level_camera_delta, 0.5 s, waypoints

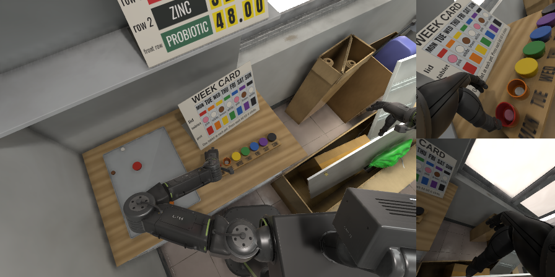R 577 638 331, 0 100 0, -6 0 100, 81, tips 13 -10 103, 18 89 104, 3 90 105, -11 90 102, -24 88 86. L 9 938 282, 1 100 0, 3 0 -100, 65, tips 12 0 104, 20 -77 105, 6 -77 105, -8 -34 53, -18 -33 49. Base. Camera 1009, -2 92 39, 100 3 0

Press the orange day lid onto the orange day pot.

R500500500t500500500i500500500 L323500370500473500499t500500500i500500500m500500500r500501502l500500500 B500500500
